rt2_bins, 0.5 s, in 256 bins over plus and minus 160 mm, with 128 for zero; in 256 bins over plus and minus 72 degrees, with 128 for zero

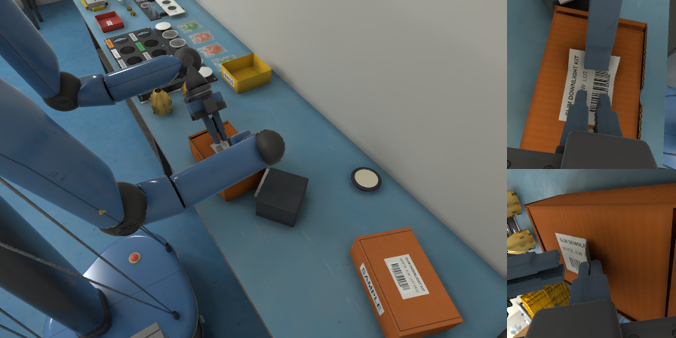R 473 -51 895, -8 69 -72, 4 -72 -70, 0. L 469 10 905, 5 -64 -76, -100 -5 -3, 12. Base. Camera 218 -615 1578, 32 55 -77, 87 -50 0

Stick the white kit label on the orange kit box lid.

0 128 128 128 128 128 128 254 128 126 116 128 128 128 222 128 128 128
